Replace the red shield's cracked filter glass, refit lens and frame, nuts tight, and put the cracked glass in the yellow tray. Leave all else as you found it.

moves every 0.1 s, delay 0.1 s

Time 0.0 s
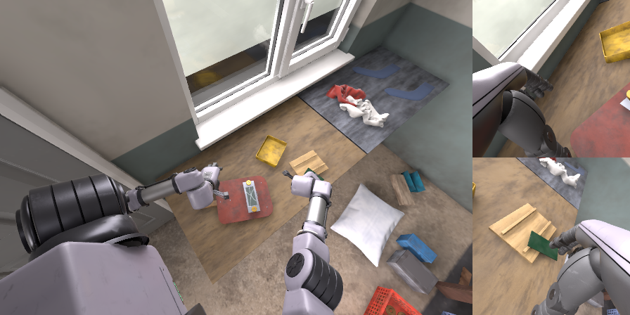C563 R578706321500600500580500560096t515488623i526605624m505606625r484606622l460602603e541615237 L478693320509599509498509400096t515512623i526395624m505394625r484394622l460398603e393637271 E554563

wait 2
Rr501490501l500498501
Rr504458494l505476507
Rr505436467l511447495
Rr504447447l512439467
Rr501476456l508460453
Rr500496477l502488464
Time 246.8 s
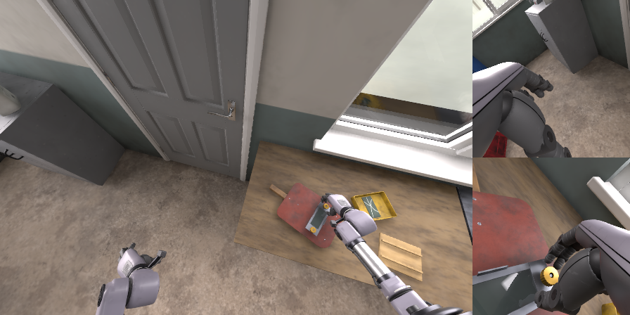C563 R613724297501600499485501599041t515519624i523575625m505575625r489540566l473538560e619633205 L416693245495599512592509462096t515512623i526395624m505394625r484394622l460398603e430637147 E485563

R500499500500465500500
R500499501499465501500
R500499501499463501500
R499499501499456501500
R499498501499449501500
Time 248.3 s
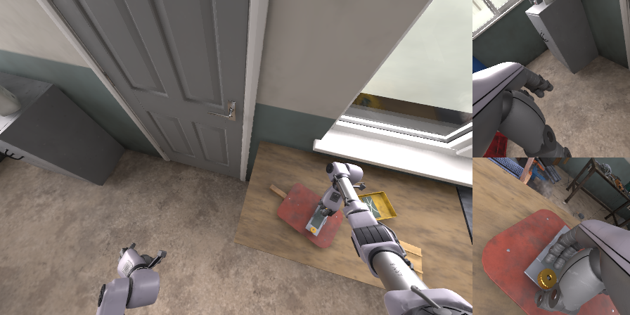C563 R613724297500600500464500407041t515519624i523575625m505575625r489540566l473538560e598640254 L416693245495599512592509462096t515512623i526395624m505394625r484394622l460398603e431637147 E485563

hold
hold
R500500501500499500500t500502500i500498500m500498500
Rt500506500i499494500m500494500
R501500502501499500500t500509500i499491500m500491500
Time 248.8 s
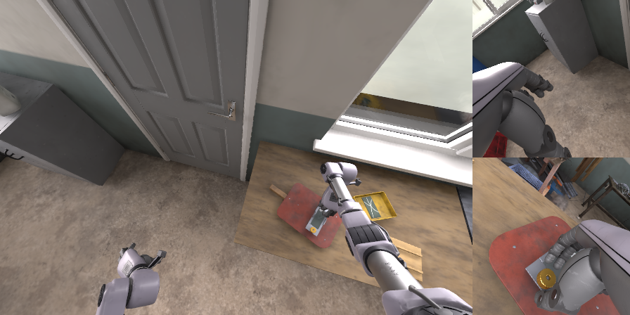C563 R613724297500600499475500403041t515519624i523575625m505575625r489540566l473538560e596641255 L416693245495599512592509462096t515512623i526395624m505394625r484394622l460398603e431637147 E485563

R500499502501499500500t500511500i499489500m500489500
R500499501500498500500t500511500i499489500m500489500
Rt500504500i499494500m500495500
R500500500500499500500t501501499i500497499m500499499
R500501500500502500500t502514496i499492497m500494497r500500499l500500498
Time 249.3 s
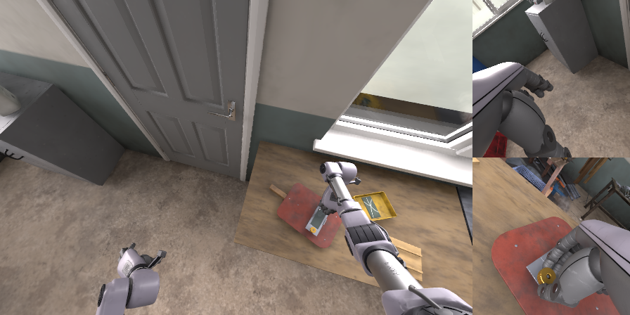C563 R614723298500600500477500403020t514529625i522564627m505563626r489540566l473538560e596641255 L416693245495599512592509462096t515512623i526395624m505394625r484394622l460398603e431637147 E485563

R500502500500520500500t503527490i499486495m500488494r500500497
R501502501500540500500t503531488i499484494m500487494l500500497
R501502500501551500500t504531487i499483494m500487494r500500497
R500503500501552500500t505533486i498481493m500485493r500500497l500500498
R500503499501552501500l500500498
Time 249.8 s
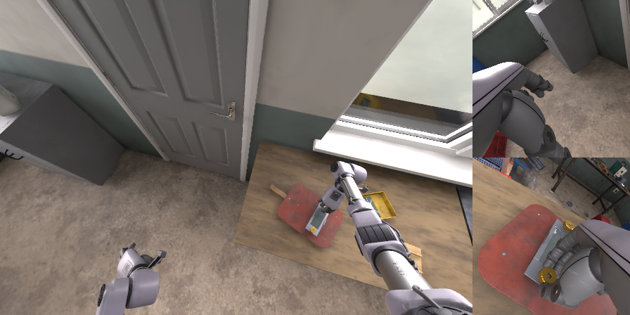C563 R614724298501600500435501424017t514531624i522563626m505562625r489540563l473538557e603637254 L416693245495599512592509462096t515512623i526395624m505394625r484394622l460398603e430637147 E485563

R500503499501553501500r500500497l500500498
R500504499501554501500r500501497l500500498
R500503499501554501500
R500503499501552501500r500501497l500501498
R500503499501552500500
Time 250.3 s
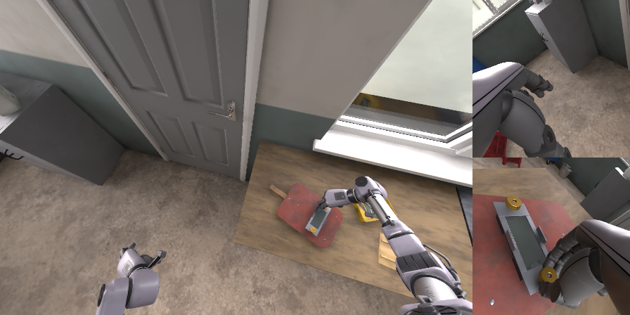C563 R614724298501600500400501510017t514531624i522563626m505561625r488541559l473538554e622631235 L416693245495599512592509462096t515512623i526395624m505394625r484394622l460398603e430637147 E485563

R500503499501548500500
R501504499501545500500r500501499l500501498
R501504499501541500500
R500503499502538500500
R500503499501535500500
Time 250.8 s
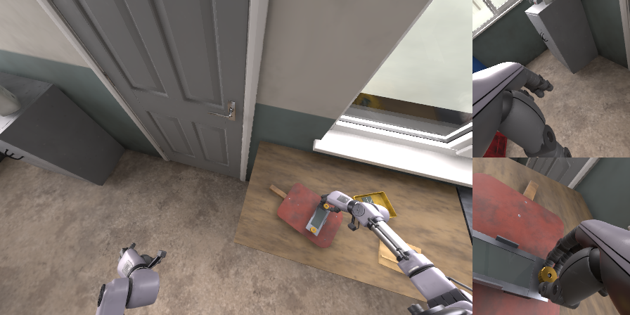C563 R614724298500600499442501581017t514531624i522563626m505561624r488542556l472539551e627627215 L416693245495599512592509462096t515512623i526395624m505394625r484394622l460398603e430637147 E485563

R500503499501534500500
R499503499501534499500
R499503499501535499500
R499504499500539499500
R499504499500544499500
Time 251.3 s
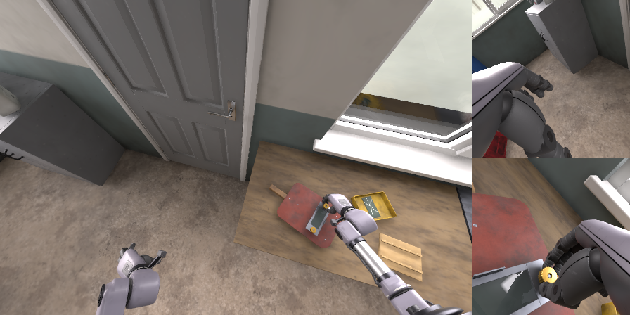C563 R614724298500600500501500600017t513531624i522563625m505562625r488542556l472539551e616635204 L416693245495599512592509462096t515512623i526395624m505394625r484394622l460398603e431637147 E485563

R500504499501549499500
R500504499501551499500
R500503499500552499500t507533485r500501500l500501500
R500503499499553500500
R500503499499546499500
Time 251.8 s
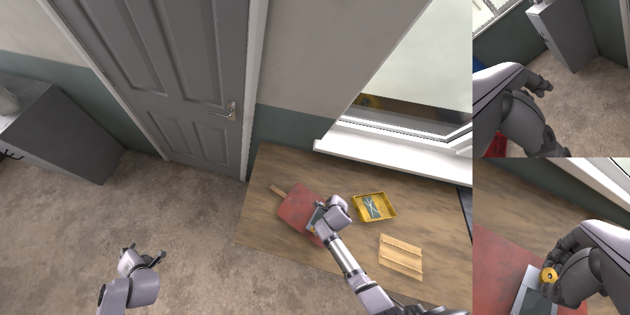C563 R614724298500600501577500564017t512530624i522562625m505562625r488542556l472540551e600645206 L416693245495599512592509462096t515512623i526395624m505394625r484394622l460398603e431637147 E485563

R499503498499526499500
R499503498499509499500t510533485i499483493
hold
hold
R500503498500512500500
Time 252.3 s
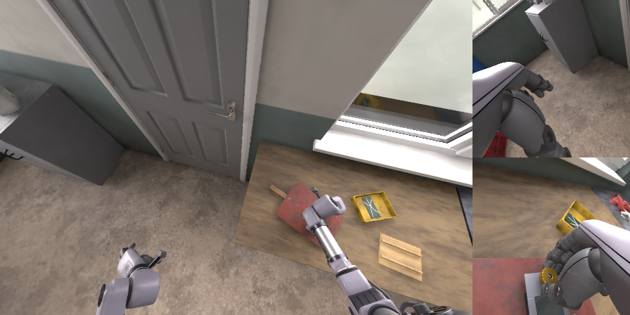C563 R614724298501600500596499527017t511531623i522562625m505562625r488543556l472540551e592649214 L416693245495599512592509462096t515512623i526395624m505394625r484394622l460398603e431637147 E485563

R500503498500522500500
R499502500500518500500t510532486i498481493m500488495
hold
hold
hold
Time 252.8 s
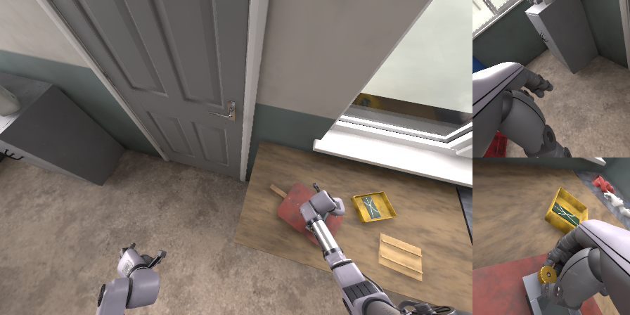C563 R614724298501600501600499507015t511531623i522563625m505560624r488543556l472540551e589650218 L416693245495599512592509462096t515512623i526395624m505394625r484394622l460398603e431637147 E485563

R500501500t510525491i499485495m500491496
R500500500500502500500t503509498i500495499m500497499
R500499500500501500500t500499500i500501500m500501500
hold
R500499500i500501500
R500498500499501500500t501500500m500500499
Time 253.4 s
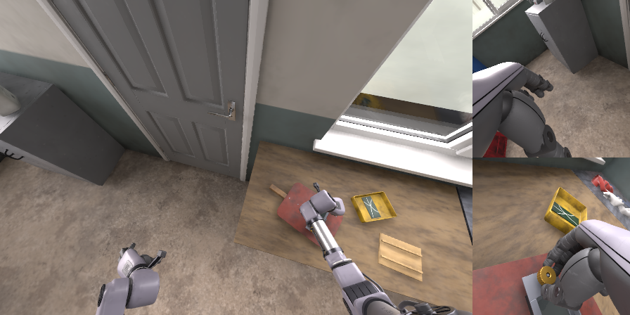C563 R614724298500600501600500506019t510529623i522565626m505562625r488543556l472540551e590650218 L416693245495599512592509462096t515512623i526395624m505394625r484394622l460398603e431637147 E485563

R500496500t501498500i500502500m500503500
R499493501t502493500i501506499m500508500r500499503l500499502
R500488500t503489500i501509499m500512500r500499505l500499504
R498484498501499500500t503491501r500499505l500499504
R489483486502493499500i500504500m500506500r500499505l500499505
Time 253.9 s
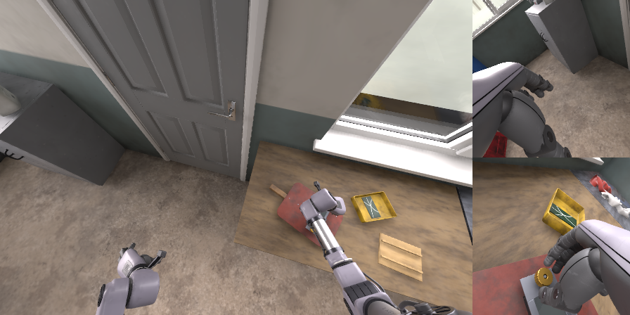C563 R614721298500600500600500505032t513523624i523571625m505569625r488542558l472539553e591650218 L416693245495599512592509462096t515512623i526395624m505394625r484394622l460398603e431637147 E485563

R478486472502487498500t501499501m500502501r500499505l500499504
R471492463501484498500r500499504l500499504
R470497463501483499500r500499503l500499502
R470502464500482500500
R471506465498483501500
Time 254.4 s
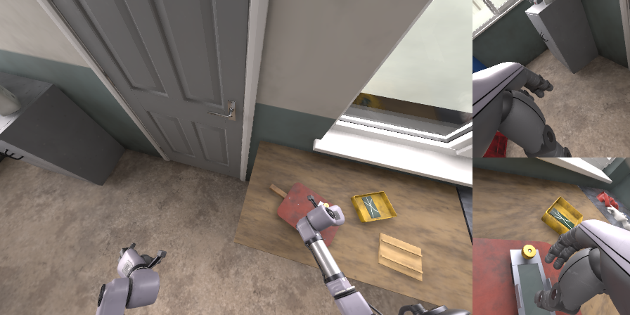C563 R603715285503600503596497526042t514519625i523575625m505575625r489541565l473538559e587648198 L416693245495599512592509462096t515512623i526395624m505394625r484394622l460398603e431637147 E485563

R476509471497486502500
R484509480498486502500
R493506490499472501500
R498503496500456500500
R501500498500448500500
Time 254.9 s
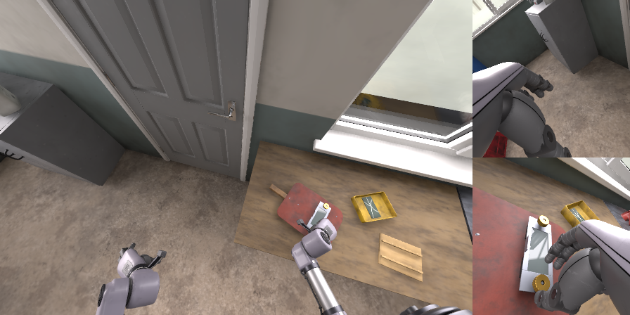C563 R593718272501600500581500558041t515519625i523575625m505575626r489540566l473538559e582643181 L416693245495599512592509462096t515512623i526395624m505394625r484394622l460398603e431637147 E485563

R500499500500447501500
R500499501500448501500
R501499500500451501500
R501499500500454501500
R501499501500456501500
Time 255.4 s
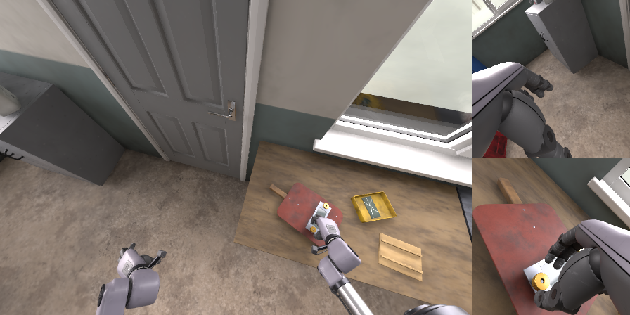C563 R592718271501600499502501600041t515519625i523575625m505575626r489540566l473538559e605631177 L416693245495599512592509462096t515512623i526395624m505394625r484394622l460398603e430637147 E485563

R501500501500457500500
R501500501500457500500
R500500501499456501500
R500499502499453501500
R500498502499451501500
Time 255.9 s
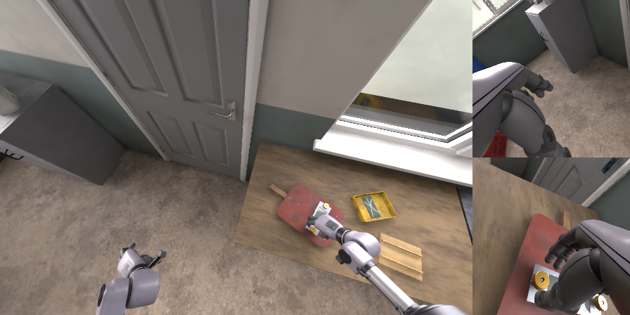C563 R593719271502600500429501571041t515519625i523575625m505575626r489540566l473538559e626622192 L416693245495599512592509462096t515512623i526395624m505394625r484394622l460398603e431637147 E485563

R499498501499447501500
R499498501498446501500
R499499501498445501500
R499499501498445500500
R500499501498446500500
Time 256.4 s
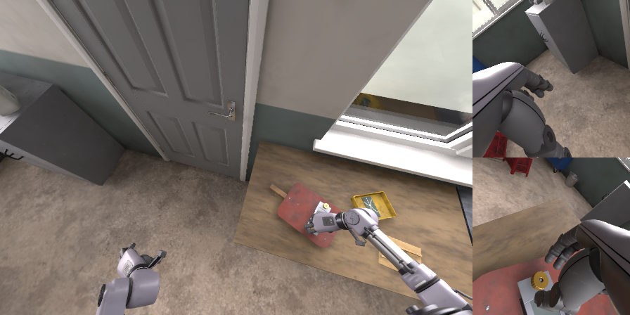C563 R593719271501600501401501485041t515519625i523575625m505575626r489540566l473538559e628626212 L416693245495599512592509462096t515512623i526395624m505394625r484394622l460398603e431637147 E485563

R500499500498444499500
R500499501499445499500
R500500501499446499500
R499499500498460499500
R498499500498480499500
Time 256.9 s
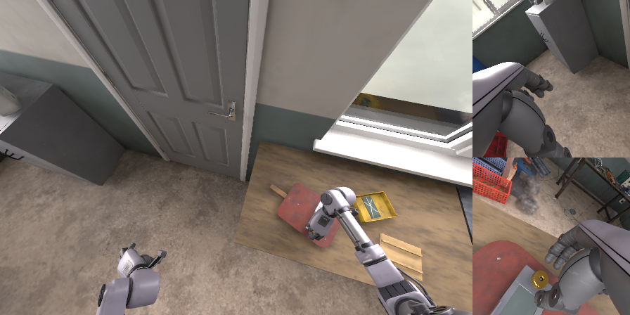C563 R593719272499600502458501409041t515519625i523575625m505575626r489540566l473538559e607643220 L416693245495599512592509462096t515512623i526395624m505394625r484394622l460398603e431637147 E485563

R501499500
hold
hold
R500503500500500499500
R502508500
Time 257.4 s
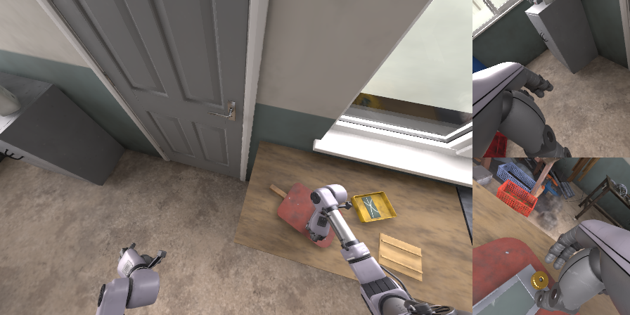C563 R593718271500600500474500403041t515519625i523575625m505575626r489540566l473538559e601646221 L416693245495599512592509462096t515512623i526395624m505394625r484394622l460398603e431637147 E485563

R502510499
R501510500
R500508500
R500505500
hold
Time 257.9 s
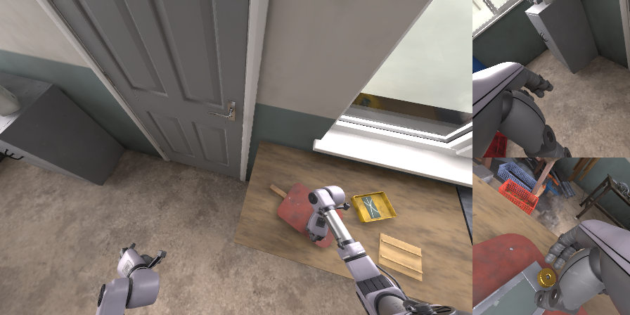C563 R593723271500600500474500403041t515519625i523575625m505575626r489540566l473538559e598647222 L416693245495599512592509462096t515512623i526395624m505394625r484394622l460398603e431637147 E485563

hold
hold
R499501500500499500500t500503500i500498500m500497500
Rt500507500i500495500m500494500
R499500500500499500500t500510500i499492500m500491500
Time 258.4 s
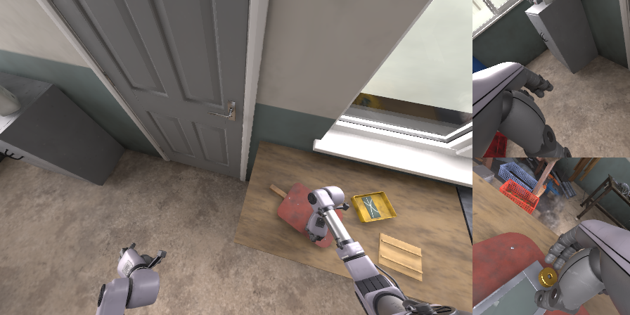C563 R593723271501600500475500403039t515520625i523574625m505574626r489540566l473538559e598647222 L416693245495599512592509462096t515512623i526395624m505394625r484394622l460398603e431637147 E485563

R499500500500498500500t500511500i499490500m500490500
Rt500511500i499489500m500489500
R499500500499499500500t500502500i500495500m500494500
R500500499499499500500t501507498m500497498
R500501500500502500500t502521492i499492497m500492495r500500498l500500498
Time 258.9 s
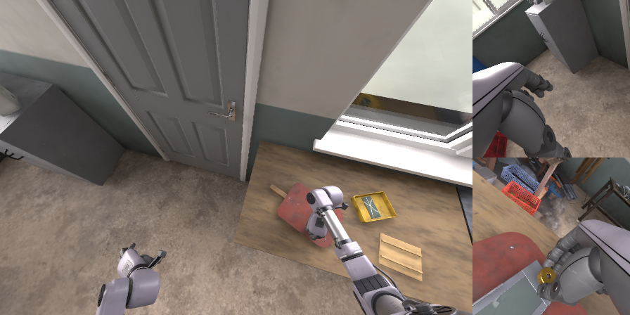C563 R593723271501600499477500403021t515528626i522564626m505563626r489540566l473538559e597648222 L416693245495599512592509462096t515512623i526395624m505394625r484394622l460398603e431637147 E485563

R500502500501520500500t503528489i499489496m500489494r500500497
R500502499501540500500i499488496l500500497
R501502499500550500500t504527490i499486495m500487495r500500497
R500502499500553501500t505530488i499484495m500485494r500500497l500500498
R500503500501553501500t506533486i499483494m500484493l500500498
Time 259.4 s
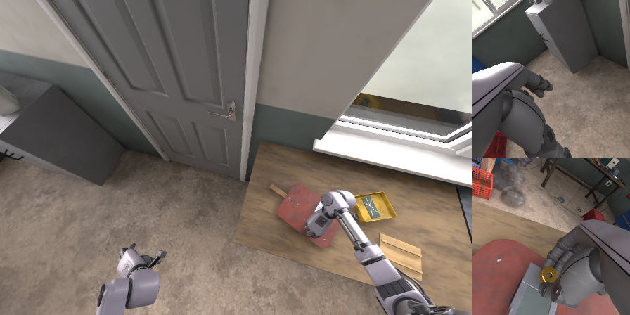C563 R593724271502600500428501430017t513531624i522564625m505563625r489540562l473538556e609642220 L416693245495599512592509462096t515512623i526395624m505394625r484394622l460398603e430637147 E485563

R500503500501553501500t506535485i499483494m500484493r500500497l500500498
R500503500501553501500l500501498
R500503500501552501500r500501497l500501498
R500503500501553500500
R500503500501552500500i499482494r500501498l500501498
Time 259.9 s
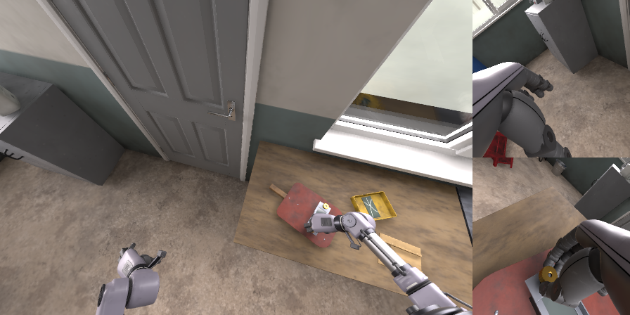C563 R593724271501600499402501518017t513532624i522564625m505562625r488541558l473539553e626628208 L416693245495599512592509462096t515512623i526395624m505394625r484394622l460398603e430637147 E485563

R500503501502550500500
R500503501502547500500
R500503500501543499500t507534484r500501499l500501499
R500503500501540499500
R500503500501539499500
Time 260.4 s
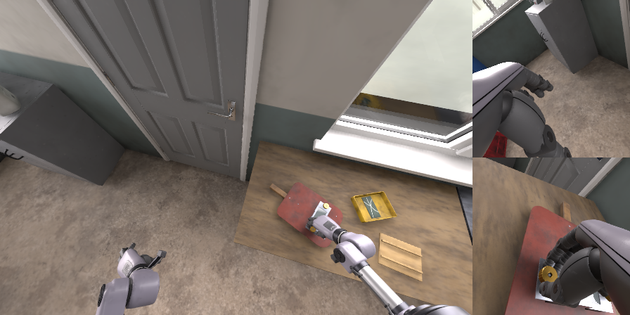C563 R593724271500600499449501586017t514531624i522564625m505562625r488542556l472540551e619627189 L416693245495599512592509462096t515512623i526395624m505394625r484394622l460398603e430637147 E485563

R500503500501538499500
R499503500501537499500
R499503500501538499500
R500503500501544499500
R500503500501550499500
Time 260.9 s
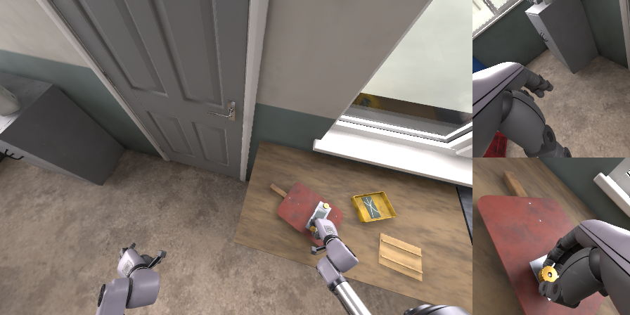C563 R593724271500600499516501599017t514532624i522564625m505562625r488542556l472540551e601634179 L416693245495599512592509462096t515512623i526395624m505394625r484394622l460398603e431637147 E485563

R500503500500553499500
R500503500500553500500
R501503500500554499500
R501503500500551499500
R500503499499531499500
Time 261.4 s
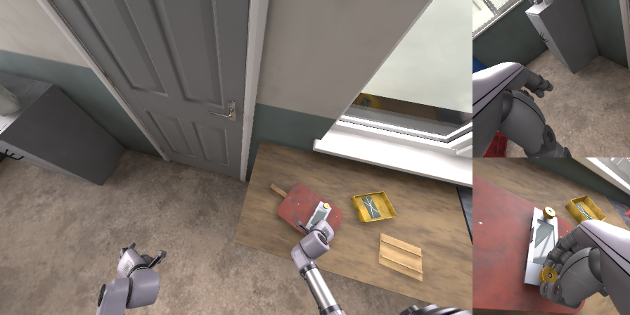C563 R593724272500600500589500545016t512531624i522563625m505562625r488542556l472540551e580644183 L416693245495599512592509462096t515512623i526395624m505394625r484394622l460398603e431637147 E485563

R501503498499513499500t510535485r500501500
R501503498
Rt512535484
R501503498499502500500
R501503498499512500500
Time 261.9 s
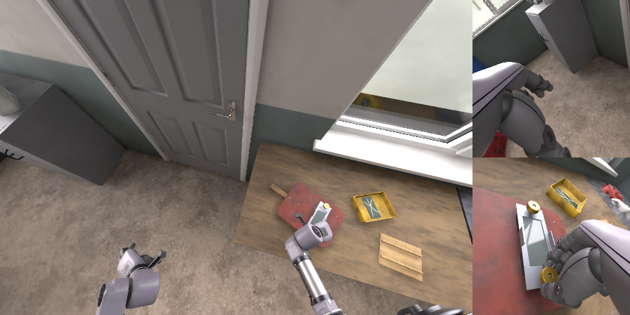C563 R593724272501600500596499527017t512531624i522563625m505562625r488543556l472540551e576647188 L416693245495599512592509462096t515512623i526395624m505394625r484394622l460398603e431637147 E485563

R501503498500521500500
R500503498500517500500
hold
R500503498499502500500
hold
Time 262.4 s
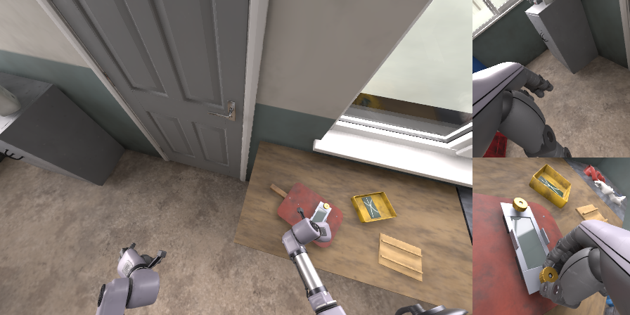C563 R593724272501600501600499507017t513531624i522562625m505562625r488543556l472540551e574649193 L416693245495599512592509462096t515512623i526395624m505394625r484394622l460398603e431637147 E485563

R500503498499502500500t511535484i499483493
R500503498499509500500
R500503498500514500500
R500503498500511500500
hold
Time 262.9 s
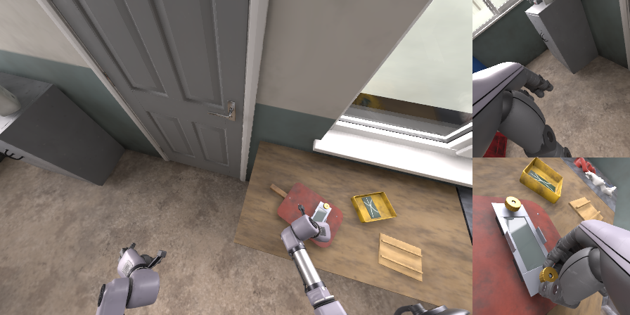C563 R593724272501600501600499495017t514531624i522562625m505562625r488543556l472540551e573650195 L416693245495599512592509462096t515512623i526395624m505394625r484394622l460398603e431637147 E485563

hold
R500502498499509500500
R500502498499516500500
R499502499499513500500
hold
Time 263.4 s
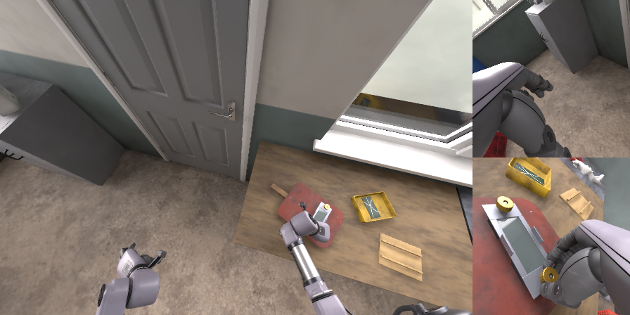C563 R593724272501600500598499481017t512531624i522562625m505563625r488543556l472540551e573651198 L416693245495599512592509462096t515512623i526395624m505394625r484394622l460398603e431637147 E485563

Rt513536484i499485494m500482492
R500502498t506534485
Rt500529486i499488495m500480491
Rt496517491i499488496m500494498
Rt496515492
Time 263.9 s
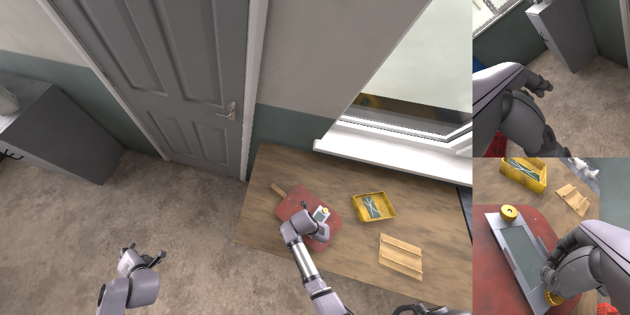C563 R593725271501600499598499478000t522549619i521558623m505547618r488543556l472540551e573651200 L416693245495599512592509462096t515512623i526395624m505394625r484394622l460398603e431637147 E485563

Rt497514493i499488496m500500501
R499499500t499511494i499489496m500501501
R500495500t498497501i500497499m500510504r500498503l500499503
R500491500t497478505i501510501m500522505r500499505l501498506
R500486500t497469506i501516501m500526505r500497509l500499506
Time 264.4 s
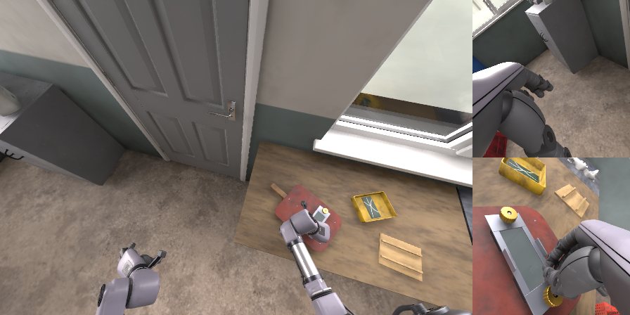C563 R593723271501600499598499478000t518549619i522559624m505551621r488542558l472539552e573651199 L416693245495599512592509462096t515512623i526395624m505394625r484394622l460398603e431637147 E485563

R496485498501499501500t498472504m500519503l500499505
R486489492501496501500r500499505l500499504
R482495489500495501500r500500502
R488499493500497501500m500501500
R497500499
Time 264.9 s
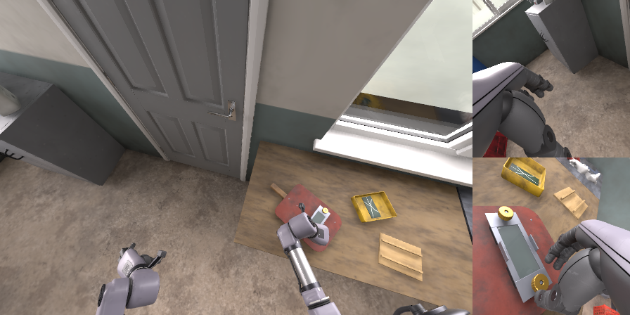C563 R587718268499600500599501483041t515519624i523575625m505574625r489540566l473537560e569650194 L416693244495599511592509462096t515512623i526395624m505394625r484394622l460398603e431637147 E485563

hold
hold
hold
R500505500500499499500
R500510500
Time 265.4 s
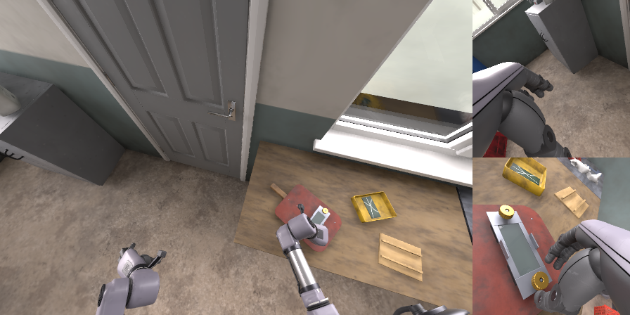C563 R587718268499600500599501483042t515518624i523575625m505575625r489540566l473537560e569650193 L416693245495599512592509462096t515512623i526395624m505394625r484394622l460398603e431637147 E485563

R500511500
R500510500
R500507500
R499504500
R500502500
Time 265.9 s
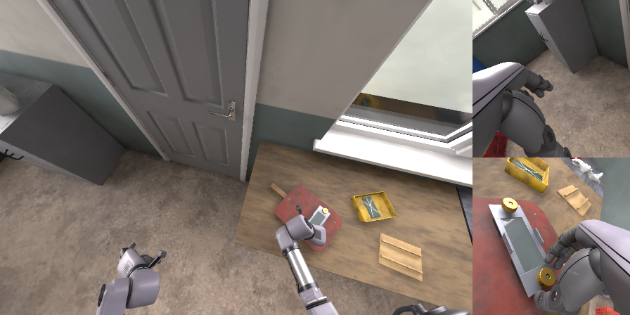C563 R587723268500600500599500484042t515518624i523575625m505575625r489540566l473537560e568650194 L416693245495599512592509462096t515512623i526395624m505394625r484394622l460398603e431637147 E485563

hold
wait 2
Rt500503500i500497500m500497500
R500500501499499500500t500507500i499494500m500493500
Rt500510500i499491500m500490500
R500500501500498500500t500510500i499489500m500489500
